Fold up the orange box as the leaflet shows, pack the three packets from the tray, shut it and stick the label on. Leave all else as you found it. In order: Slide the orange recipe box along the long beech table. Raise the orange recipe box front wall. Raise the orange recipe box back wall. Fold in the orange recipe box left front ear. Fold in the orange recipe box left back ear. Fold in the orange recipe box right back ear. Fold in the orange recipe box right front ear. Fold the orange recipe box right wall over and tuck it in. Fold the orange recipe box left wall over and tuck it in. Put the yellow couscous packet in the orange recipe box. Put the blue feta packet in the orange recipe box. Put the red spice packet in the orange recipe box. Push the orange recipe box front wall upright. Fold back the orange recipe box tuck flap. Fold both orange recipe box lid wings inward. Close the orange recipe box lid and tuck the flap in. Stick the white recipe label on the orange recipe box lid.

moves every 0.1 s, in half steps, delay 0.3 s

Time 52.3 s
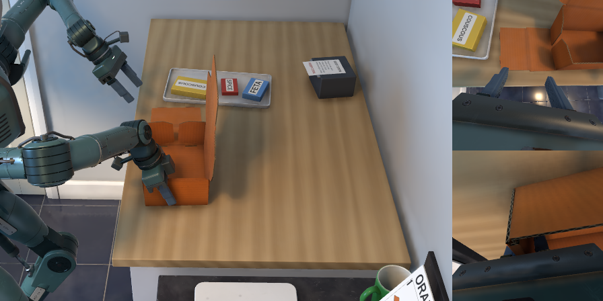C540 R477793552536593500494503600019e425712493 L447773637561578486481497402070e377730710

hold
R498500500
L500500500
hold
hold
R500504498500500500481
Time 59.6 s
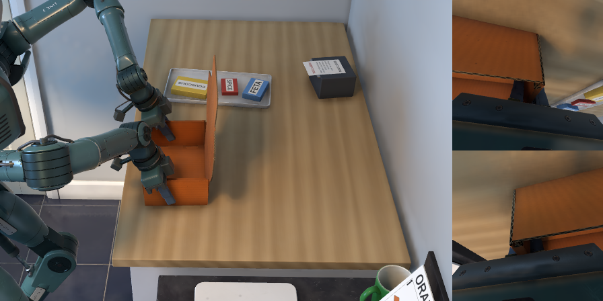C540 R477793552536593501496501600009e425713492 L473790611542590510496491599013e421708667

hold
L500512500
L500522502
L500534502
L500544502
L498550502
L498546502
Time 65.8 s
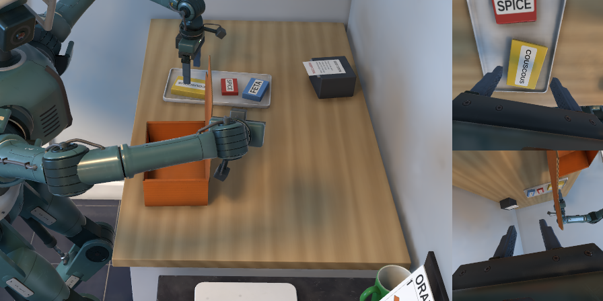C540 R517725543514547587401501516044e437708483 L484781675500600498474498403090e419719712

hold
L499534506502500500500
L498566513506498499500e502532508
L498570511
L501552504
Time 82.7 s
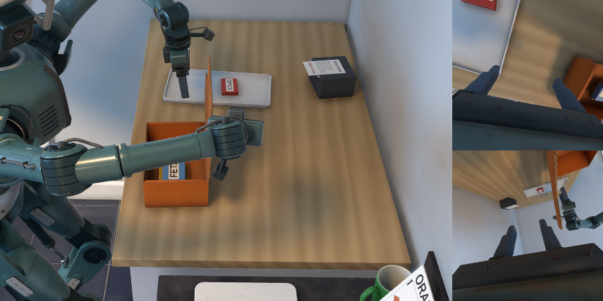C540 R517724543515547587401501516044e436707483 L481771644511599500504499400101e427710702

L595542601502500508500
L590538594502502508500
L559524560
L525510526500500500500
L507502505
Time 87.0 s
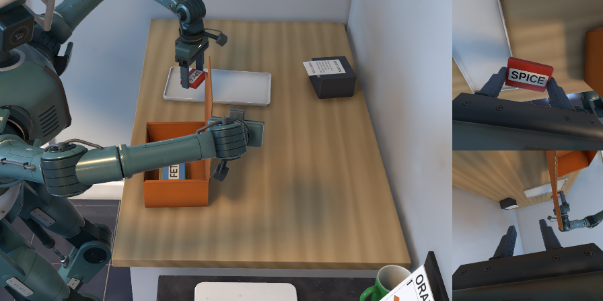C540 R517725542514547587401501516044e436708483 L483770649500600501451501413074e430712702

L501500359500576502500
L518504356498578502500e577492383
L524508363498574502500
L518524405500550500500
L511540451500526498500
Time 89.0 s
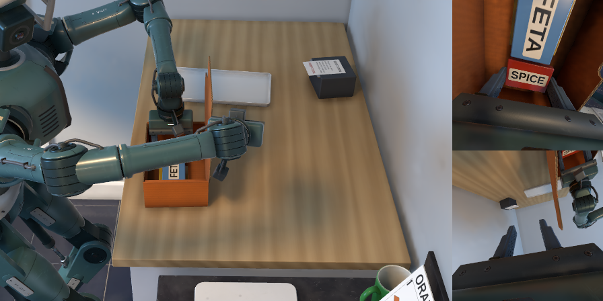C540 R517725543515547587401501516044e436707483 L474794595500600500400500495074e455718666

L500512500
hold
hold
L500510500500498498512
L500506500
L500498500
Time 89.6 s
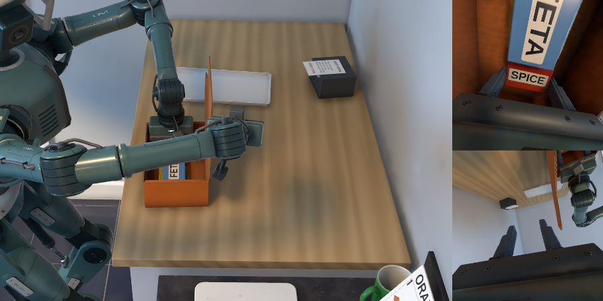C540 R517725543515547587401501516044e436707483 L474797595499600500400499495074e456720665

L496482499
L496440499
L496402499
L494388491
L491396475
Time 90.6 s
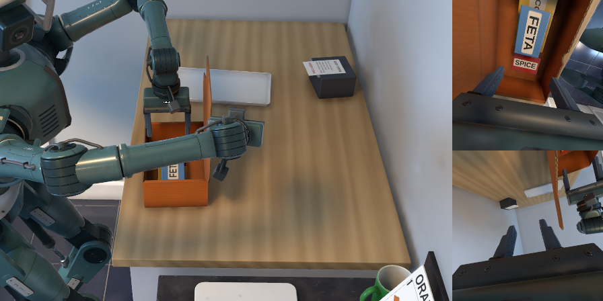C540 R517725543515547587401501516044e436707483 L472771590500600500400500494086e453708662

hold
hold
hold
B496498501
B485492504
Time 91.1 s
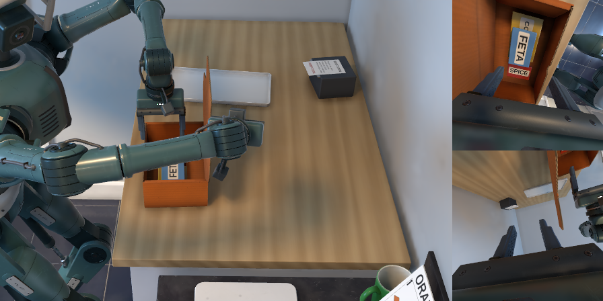C540 R517725543515547587401501516044e436708483 L470767582500600500400500494086e453705655

B471484508
B459478511
B454475513
B456476512
B465480510
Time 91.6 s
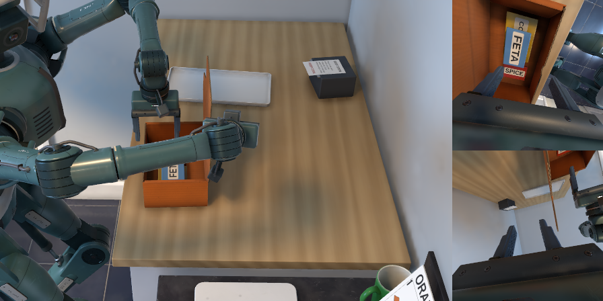C540 R512725541513547587401500515044e432708480 L464767580500600500400500493086e446705653

B478488506
hold
hold
hold
hold
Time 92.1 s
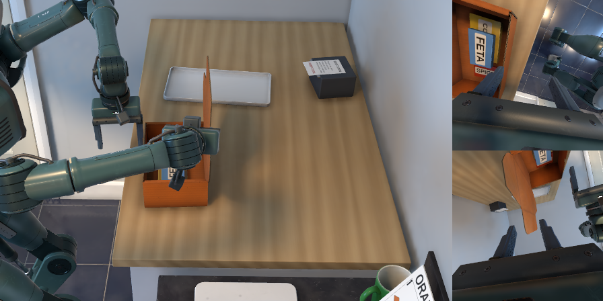C540 R493724535510547588401501511044e416708471 L444767572501600500401501490086e424705644

hold
hold
hold
R514492542501500504500 L534504495495502485460
R528486582501498506500 L566508491490502469460
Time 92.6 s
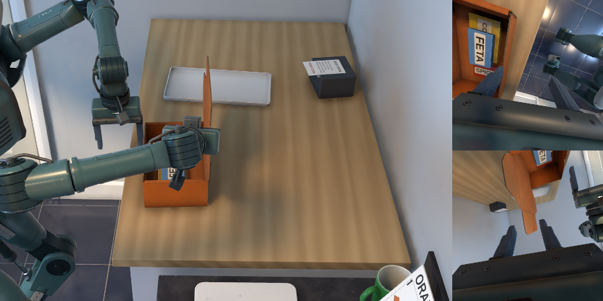C540 R493725535510547588401501511044e416708472 L444767572500600500401500490086e424705644

R529500606501498506500 L582510494487502464460
R522518602 L582510494487504464460
R512526579 L582508490486504462460
R507524556 L575512489487504464460
R502518532 L550534494491502475468
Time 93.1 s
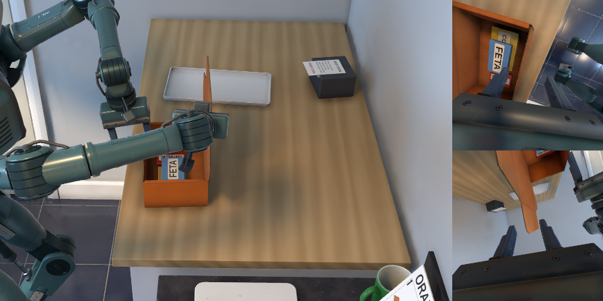C540 R498724549508547588401497510044e423707482 L455768571517598494402517490065e424706646

R501508514 L522556496495500487500
R500502502 L499560496e508518498
R500500500 L489550498e505512497
L485530499e502504498
L485512499
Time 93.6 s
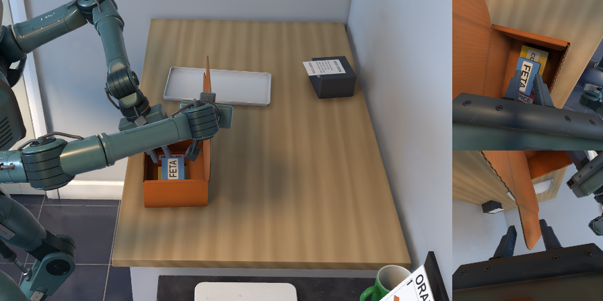C540 R500729562508547588401497511044e426709488 L471776569540590484409539490020e426711647

hold
L496498501
hold
hold
hold
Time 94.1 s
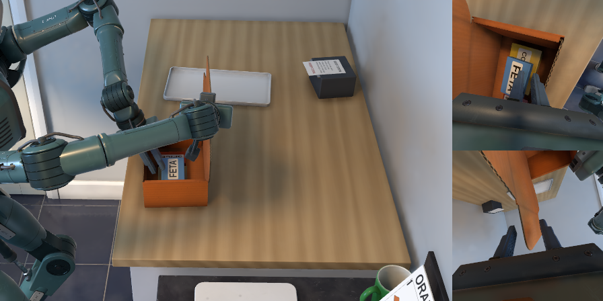C540 R500729562508547588401497511044e426709488 L468783568541590484409540490014e426712647

hold
hold
R502498500
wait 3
R500498502500500500470 L502500502
R501496504 L507502505
hold
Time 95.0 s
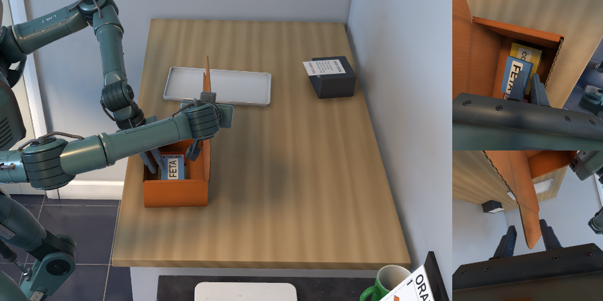C540 R500728562508547588401497511044e427709488 L467783569541590484409540490014e426712647

R500500502499498494500
R496500499502490469500
R489500498503482440500e481504455
R485500497504478426500e477512445
R484500499505478422500e479522447
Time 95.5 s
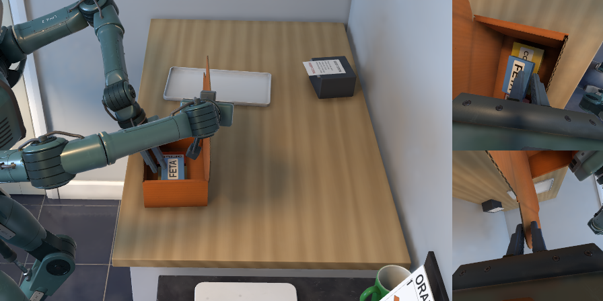C540 R500728563509547588400501509014e427709489 L468783569541590484409540490015e426712647

R482504500507484421500e478536441
R479508498509488421500
R479512496513488420500
R483518495513488420497
R485522497513490420500
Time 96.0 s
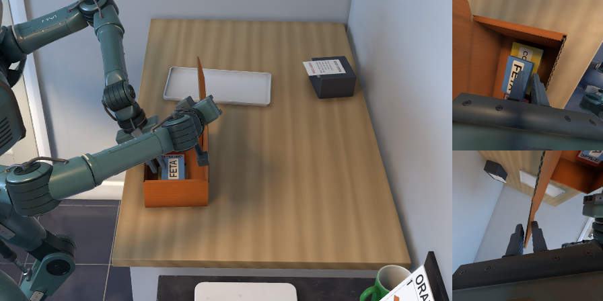C540 R496728563521533592423564495016e422713476 L468783569541590484409540490015e426712647

R485526497511492420500
R487528496510496418500
R491528496508502419500
R493528497511512420500
R493528497513518422500 L500500500
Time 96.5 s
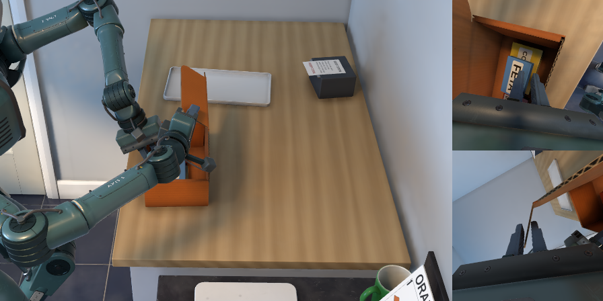C540 R490732562526506596485599498015e418734464 L468783569541590484409540490014e426712647

R496526499517524423500
R498524498520526427500
R502522498522524435500
R502518498520520445500e481600561
R502512498514512467500e490558541
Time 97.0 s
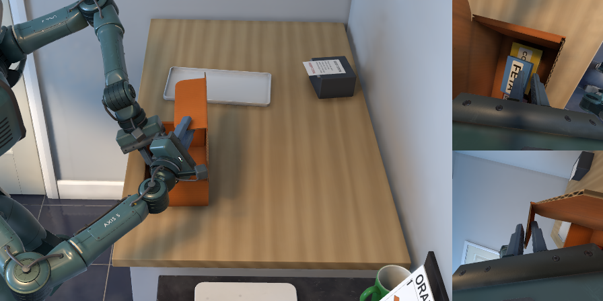C540 R488739562532475591553585504015e414763465 L468783569541590484409540490014e426712647

Re498524519
hold
hold
R498496500497498515534 L500500500500500500534
R496490501494496532500 L500492500
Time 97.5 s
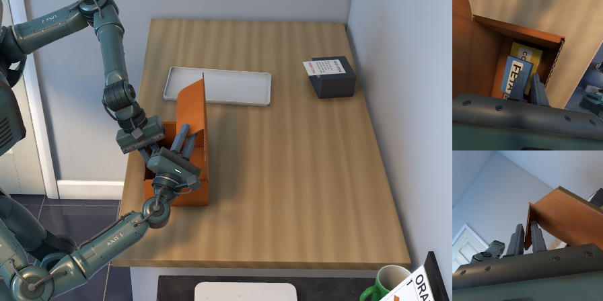C540 R488742562531456584577563505014e411783475 L468783569541590484409540490014e426712647

R494488501492494540500 L505452505
R491494494493494536500 L509412515498502500500
R480508461492494520500 L507412554495502503500
R473524426486494501500 L500444594491504506500
R483528414465486478500 L496472615489504506500
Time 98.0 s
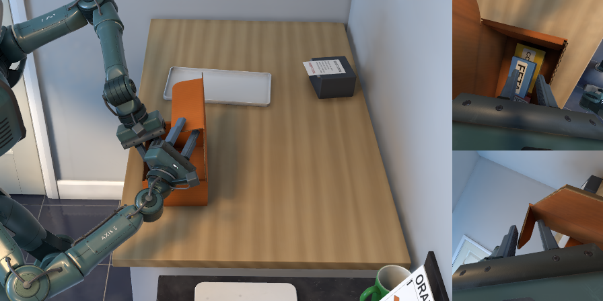C540 R487740562537467587562579504043e411776469 L469776570541590484409540490038e425711648

R497524415443474460500 L496480623489504506500e442520618
R506520419431468452500 L496484623487506509500e437526606
R512522424428468453500 L500484624487506509500
R517522440428470453500 L510480620489506508500
R523518453428470453500 L521474618489504508500
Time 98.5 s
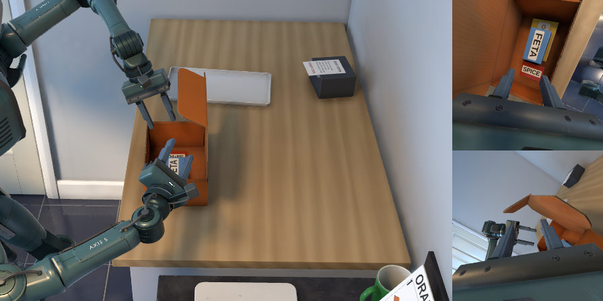C540 R484745543522491597572569490048e405762457 L469764596536590474407534490048e415711672

R533518471428468453500 L534472611487506509500
R540518488430468453500 L548474601485506509500
R545518499430470453500 L575486569484506509500
R545518501432472454500 L597496536484508509500
R541514502439474459500 L584504512489506508500
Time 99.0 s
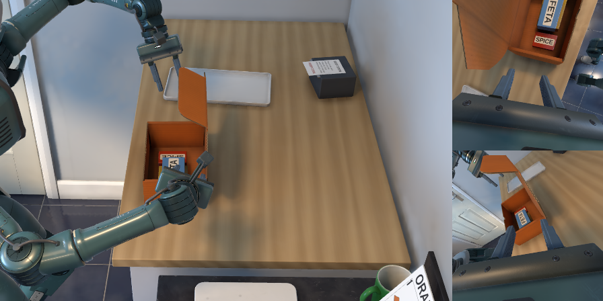C540 R490750529505549587596521483048e417746462 L475757626527588462404526491048e400719691

R535512501451478467500 L554504504495504503500
R519506502471488479500 L522500500498502500500
R506502501 L508498498
hold
hold
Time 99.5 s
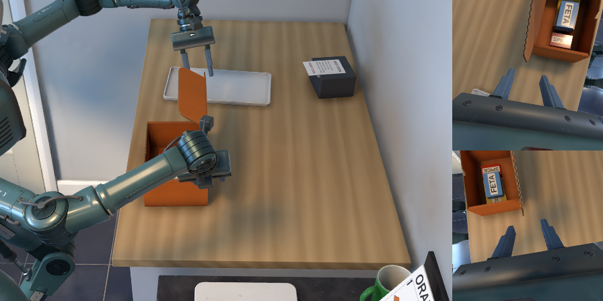C540 R500754529511583555599484504048e427733476 L492757633520585452402519494048e411723683

hold
hold
L502500502
R500502502
hold
hold
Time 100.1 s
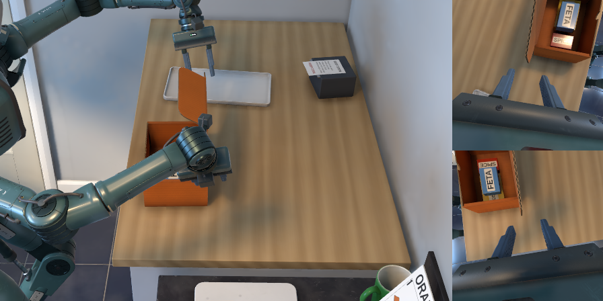C540 R501754530514585551598480506048e428732477 L493756633520585451402519494048e412723682

hold
R492500532498502511460 L504496467498502511460e522488469
R486500564498506521460 L510494435498504521460
R489502569499504525460 L509494431499504525460
R496502550498502523465 L504500448498502523463
R496500529499500515500 L500500471
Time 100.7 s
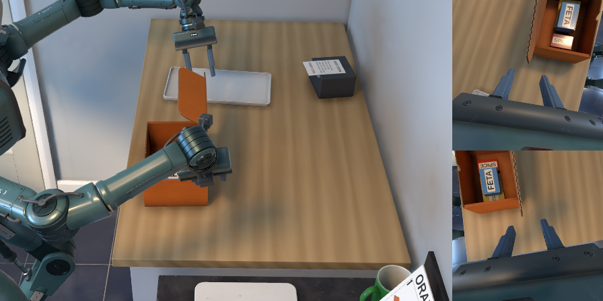C540 R500754532512585551598483506044e428732478 L494756631517585451402517494046e414722680

R496498511501504504500 L498500490501496504500
R490498500502526498500 L489498498500474498500
R480498502501550496500e468500429 L478498494499450496500
R471498506503566495500 L470498492497436495500
R467498511503570495500 L469500488497430495500
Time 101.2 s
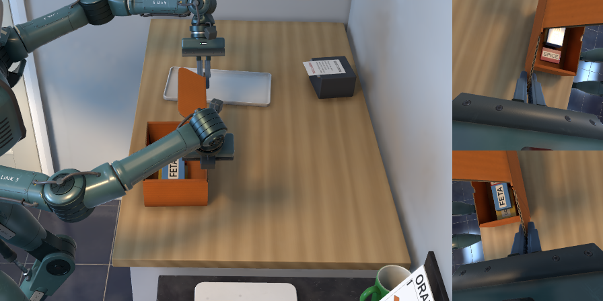C540 R499754543500587550600498503003e433730489 L495755620504587450400502495003e422721667

R468498514505574495500 L470500483497424495500e450462538
R469500518505578495500 L471502479495422495500e457452521
R470500522507576495500 L473502475495424493500
R474502525507572495500 L478504474495428493500
R479504529509572492500 L484504469492428491500
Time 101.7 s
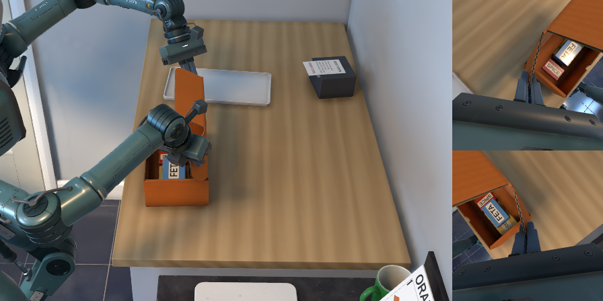C540 R492755545531585543586495449002e424729472 L488756618534585459419505442002e408716683

R482504532511572492500 L486506468490426490500
R487504535511570492500 L489504465490426490500
R489506535513568491500 L491504465490430490500e532458422
R487512525510546480500 L491512473491454477500e522472445
R482522514507518464500 L485520485499482462500e509490476
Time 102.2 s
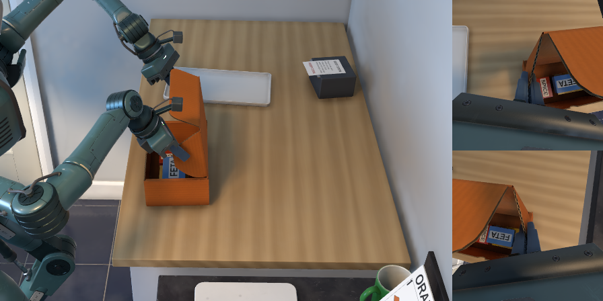C540 R486756550556580520539496408002e424724474 L483757612557580484468504405002e405703678

R481526508504500458500 L480526492502498457500e509506492
R483526505502494461500 L482526493504502458500
R488528502501492463500 L489526494505506462500
R488530502499490462500 L491528494507508462500
R490528502495490466500 L493526495508510466500
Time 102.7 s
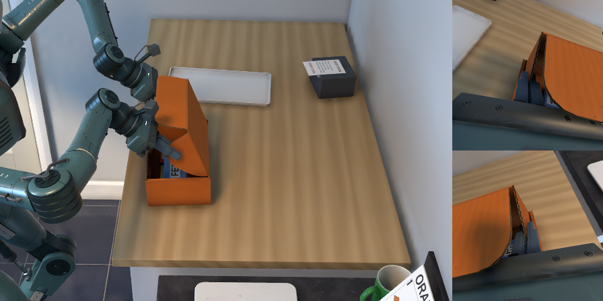C540 R482760554578562500498502400002e429724481 L478761608578562507511498401002e409697667

R491524508497488472500e503496505 L495522495509510472500e526524485
R493520507495488476500e501432528 L495516495510508478500
R495512505495490485500e500428531 L497508495507508484500
Re499464515
L502498491
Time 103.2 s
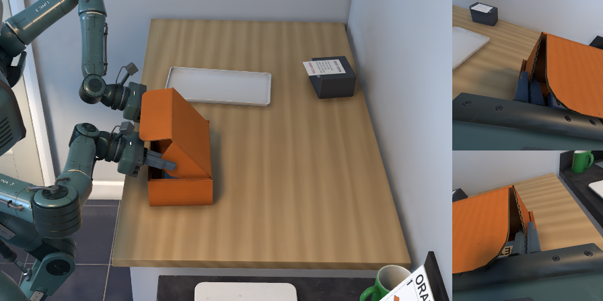C540 R479767554593535503503500400002e429730480 L475768608593536506507499400002e416705665

hold
R500500508498496500540
R497498507498496500540
R492496502500498500540
R462490495500498510540
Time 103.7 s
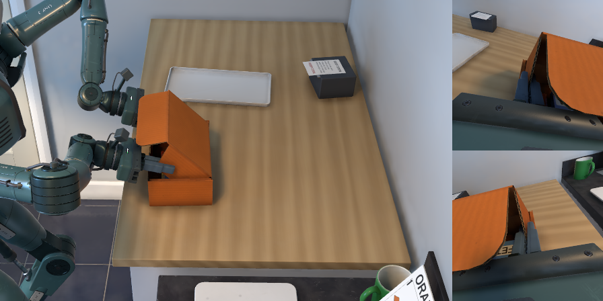C540 R479769553595529505506499400002e429721483 L475770608595530505505501400002e418706664

R430484487500498522540e477472474
R422480485498494531540e466460460
R431482481495488538540e451458448
R459484467492482534540e435478421
R486486450493476526540e417500400
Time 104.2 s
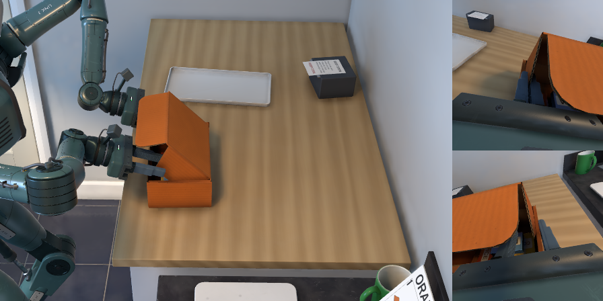C540 R471767553593537507508500400045e427718481 L475770607595530503503502400002e417706664

R510486437493468518532e398512394
R521484433494462513500e391524403
R525484432494458513500
R527480442494456513500
R526468468497454517500
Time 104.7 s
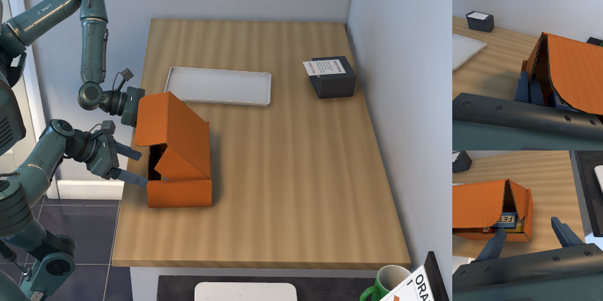C540 R462763544577560521527499404090e408714460 L475770607595530503503502400002e417706664

R526458489502450518500e499516496
R525452501504446522500e528518509
R523450522505436527500e566506534
R523442553506426529500
R519448588508424529500
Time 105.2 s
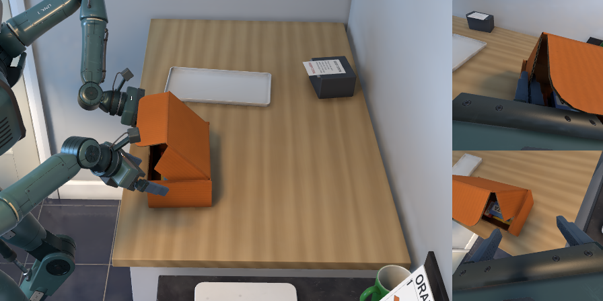C540 R468755532554569548563505422104e392720448 L475770607595530503503502400002e417706664

R514460613508430529500
R509478629507440525500
R508490633506450519500
R505512629503462514500e570504639
R500532624502474510500e551510624
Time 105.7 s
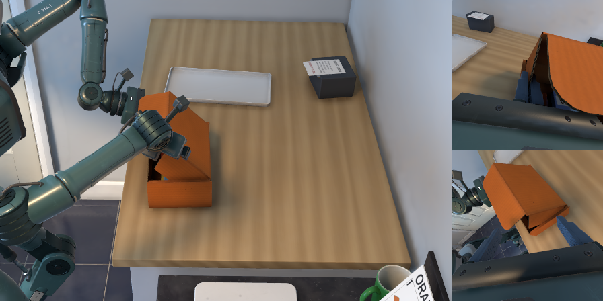C540 R474742548497572569592528474104e417718467 L475770607595530504503502400002e417706664

R498548604501486506500
R496558582
R498548549
R499534525
R500516510
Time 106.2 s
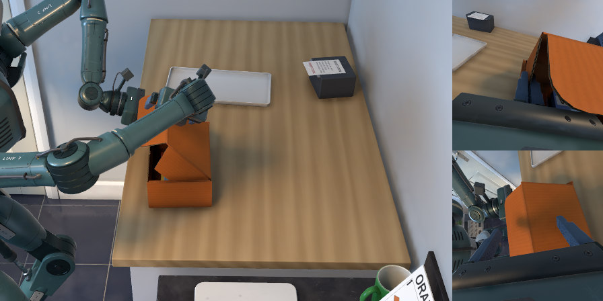C540 R475746580466568565591541505104e435721501 L475770607595530503503502400002e417706664

hold
hold
hold
R504500497500502502500 L498498500500498498524
R507498495501502504500 L490496500500500500500
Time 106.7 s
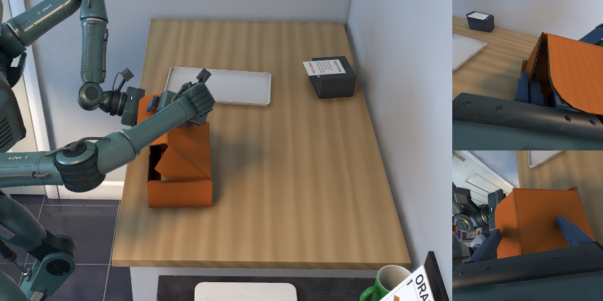C540 R475754588467568565591540505104e437724505 L475770607595530504503502400002e417706664

L457492498498504511500
L426486498496506523500e463466530
L419484502498510533500e445454539
L432484507500512539500e431460554
R502502500 L459486529501518535500e416498592
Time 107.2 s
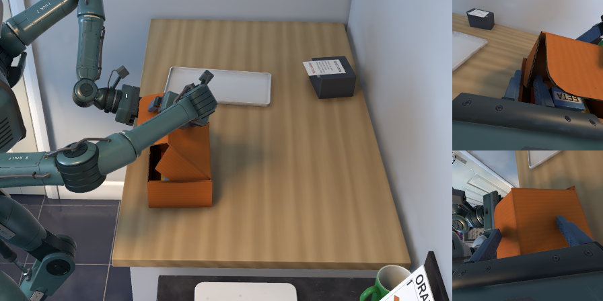C540 R476753587466567566591542504104e437725505 L471769607595532503502501400025e416705665

L483486548503526526500e407542618
L502488561503532518500e399564618
L513486565505536513500
L515488564507538513500
L520488559503538514500
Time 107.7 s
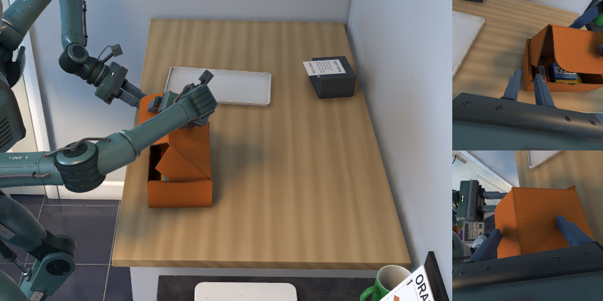C540 R476753587466567566591542504104e437725505 L457764614580559488485500401026e397702685

L542498547484528522500e467538527
L567508538465516531500e512540510
L579516529456506537500e543544500
R502504500500500498500 L589522515451500542500e572540484
R502506500499500496500 L596528503448496549500
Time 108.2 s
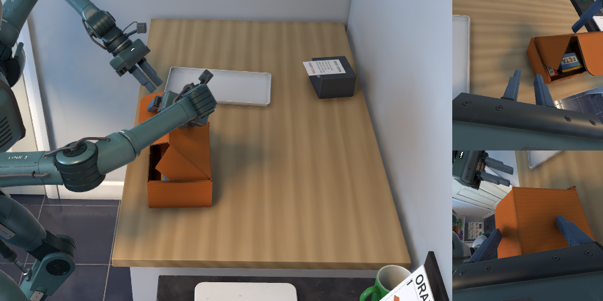C540 R476753587466567566591542504104e437725505 L463761627566567465458493409026e377715702

R504510499501500494500 L601532484451494550500
R506516501500500490500 L599538464457494549500
R506518501500500488500 L591544443466496543500
R508520500501500485500 L577550417475498538500
R508522500501500485500 L557552395482502532500
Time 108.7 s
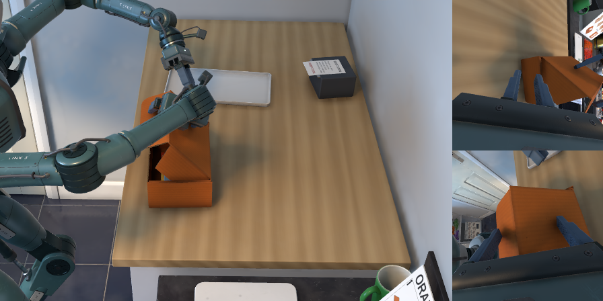C540 R477755587468568566592539504104e437725504 L490768629536565433476438426026e397725695

R508524500501500485500 L531546376485506525500
R509524502499500486500 L506536385486508521500
R511528502500500482500 L488522421486510521500
R511532502500500478500 L485512456487510519500
R508532500501500475500 L490506482492506512500
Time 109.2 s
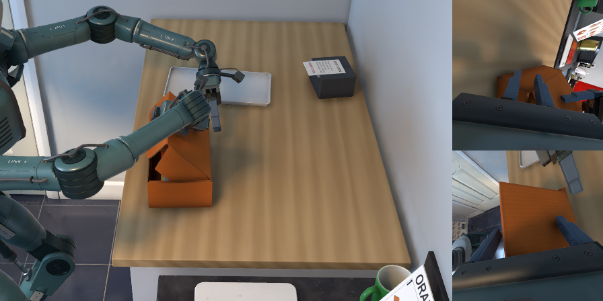C540 R479760587477571566596527504104e436726501 L504780604515558420496420441026e423737669

R504528501503500473500 L492506489
R500526500503500473500
R500522500503500475500
R498516500502500479500
R500512500501502484500
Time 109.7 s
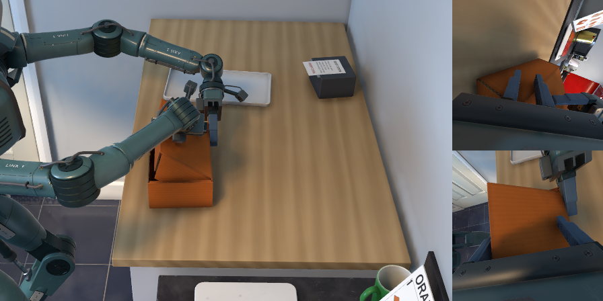C540 R479767587491574566600507505104e435727496 L502782595504553415502415447026e428742659

R500508500502502489500e493492487
R500504500503500493500 L498500500500500500500
R500502500
L498500500
hold
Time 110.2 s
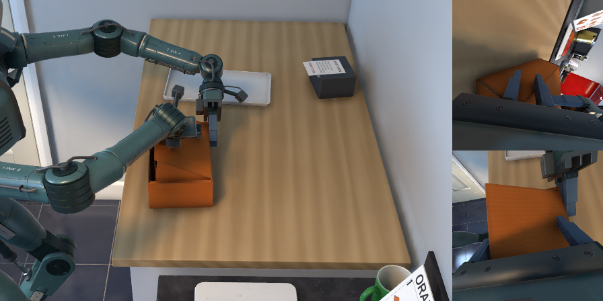C540 R478770587502574567600494504104e433726491 L502783595504553415502415447026e428742660

hold
L504454509510498500500
L501410516518494498500e493424516
L478388512520494496500e475400538
L446408505518496497500
L418434496
